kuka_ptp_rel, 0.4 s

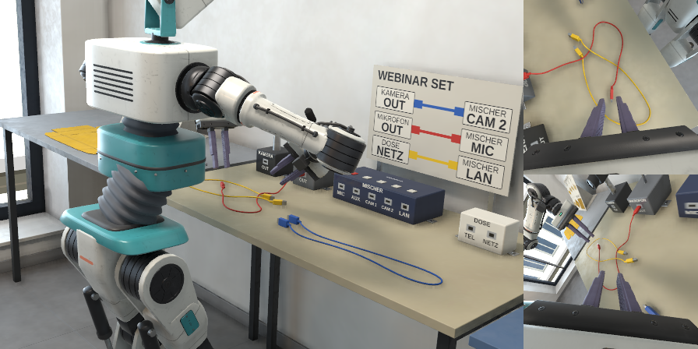R joints 43 68 -61 117 -68 45 4, 397 -114 117, 11 80 -59, 41 -57 -71, 29. L joints 55 46 -55 91 -92 93 -72, 457 205 69, -15 -34 -93, -94 35 2, 27. Torso joints 354. Base. Camera -942 -1387 641, 68 68 -27, 72 -70 4

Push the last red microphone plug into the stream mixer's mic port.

L: PTP_REL {A1 -0.02, A2 -1.89, A3 -0.80, A4 -2.51, A5 0.96, A6 1.05, A7 -7.81}
